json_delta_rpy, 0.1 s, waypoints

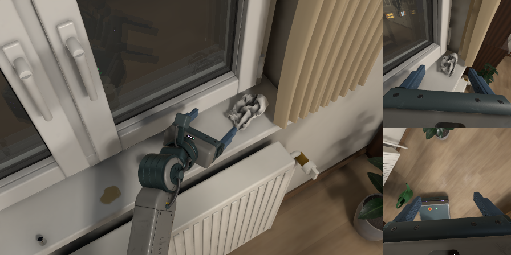R 725 -239 29, 0 0 -100, 0 -100 0, 110. L 744 507 150, 89 -29 -36, -31 -95 2, 90. Camera 229 412 916, 53 15 -83, 25 -97 -2

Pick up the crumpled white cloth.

{"right": {"position": {"x": -0.2, "y": 0.2, "z": 0.0}, "rotation": {"roll": 0.1, "pitch": 0.0, "yaw": 0.0}}, "left": {"position": {"x": 58.0, "y": -27.5, "z": -52.8}, "rotation": {"roll": 3.2, "pitch": 6.0, "yaw": 0.2}}}
